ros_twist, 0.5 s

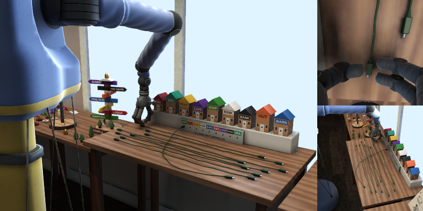R 879 -195 24, 0 4 -100, -94 35 1, 20, tips 0 -22 159, 15 20 160, -15 21 160. Base. Camera -1039 -843 649, 93 27 -25, 28 -96 0

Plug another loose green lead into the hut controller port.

twist: {linear: {x: -0.003, y: 0.000, z: -0.022}, angular: {x: 0.01, y: -0.02, z: -0.07}}
gripper: {position: 0.020}
thumb: {thumb_x: 0.000, thumb_y: 0.000, thumb_z: 0.000}
index: {index_x: 0.000, index_y: 0.000, index_z: 0.000}
middle: {middle_x: 0.000, middle_y: 0.000, middle_z: 0.000}
cmd_vel: {linear: {x: 0.000, y: 0.000}, angular: {z: 0.000}}
